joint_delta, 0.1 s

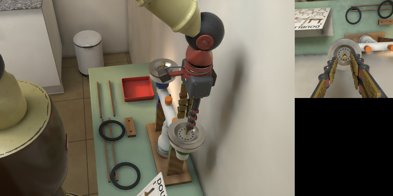R joints 18 11 26 89 0 54 -17, 577 -173 394, 0 0 -100, 0 100 0, 32. Torso joints 419. Camera 351 -675 1011, 15 69 -71, 98 -19 2

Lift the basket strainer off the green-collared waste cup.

R497516510496500478503500
